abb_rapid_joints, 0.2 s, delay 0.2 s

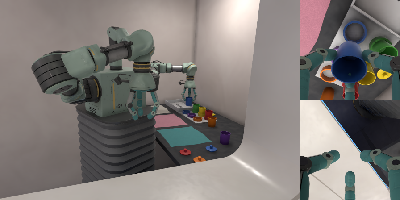R joints 111 34 -77 115 -111 130 129, 382 -131 1170, 0 0 -100, 0 100 0, 39, tips 0 -28 146, 24 14 146, -24 14 146. L joints 81 139 -85 92 -118 109 44, -41 704 1015, 0 -1 -100, -59 81 0, 47, tips 0 31 146, 28 -16 147, -28 -16 146. Torso joints 386. Base. Camera 919 -583 1396, -72 65 -24, 67 74 1
T_ROB_R: MoveAbsJ [110.5,34.2,-77.3,115.3,-110.7,130.3,129.2], vmax, fine, tool0;
T_ROB_R: g_MoveTo 39.5;
T_ROB_R: Set_thumb [0.0,-27.9,146.4];
T_ROB_R: Set_index [23.9,13.9,146.1];
T_ROB_R: Set_middle [-23.9,13.9,146.1];
T_ROB_L: MoveAbsJ [81.3,138.6,-84.7,91.6,-118.3,108.8,44.3], vmax, fine, tool0;
T_ROB_L: g_MoveTo 47.0;
T_ROB_L: Set_thumb [0.0,30.6,146.4];
T_ROB_L: Set_index [27.5,-16.3,146.8];
T_ROB_L: Set_middle [-27.5,-16.1,146.3];
Set_torso [386.5];
Set_base [0.0,0.0,0.0];

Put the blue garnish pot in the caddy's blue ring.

T_ROB_R: Set_thumb [0.0,-28.0,146.4];
T_ROB_R: Set_index [24.3,14.0,146.2];
T_ROB_R: Set_middle [-24.3,14.0,146.2];
T_ROB_L: MoveAbsJ [85.0,139.6,-90.9,88.6,-118.9,104.1,42.2], vmax, fine, tool0;
T_ROB_L: g_MoveTo 32.3;
T_ROB_L: Set_thumb [0.0,20.6,143.1];
T_ROB_L: Set_index [15.0,-7.7,142.6];
T_ROB_L: Set_middle [-17.0,-10.6,143.2];
